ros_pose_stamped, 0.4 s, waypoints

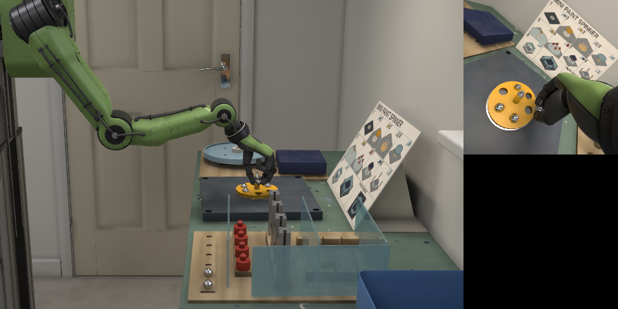R 636 -121 85, -1 0 -100, 100 9 -1, 13, tips 15 33 124, 24 62 125, 6 60 126, -10 42 58. Base. Camera 424 -1821 627, 8 96 -27, 100 -8 1
pose: {position: {x: 0.6361, y: -0.1211, z: 0.0848}, orientation: {x: -0.674, y: -0.739, z: 0.003, w: 0.002}}
gripper: {position: 0.0130}
thumb: {thumb_x: 0.0149, thumb_y: 0.0328, thumb_z: 0.1244}
index: {index_x: 0.0236, index_y: 0.0615, index_z: 0.1254}
middle: {middle_x: 0.0060, middle_y: 0.0600, middle_z: 0.1256}
ring: {ring_x: -0.0098, ring_y: 0.0422, ring_z: 0.0576}
base: {forward: 0.0000, left: 0.0000, turn_left: 0.000}

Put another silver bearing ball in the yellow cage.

pose: {position: {x: 0.6403, y: -0.1095, z: 0.0802}, orientation: {x: -0.664, y: -0.748, z: -0.002, w: 0.002}}
gripper: {position: 0.0000}
thumb: {thumb_x: 0.0159, thumb_y: 0.0398, thumb_z: 0.1225}
index: {index_x: 0.0235, index_y: 0.0585, index_z: 0.1243}
middle: {middle_x: 0.0060, middle_y: 0.0571, middle_z: 0.1242}
ring: {ring_x: -0.0098, ring_y: 0.0414, ring_z: 0.0582}
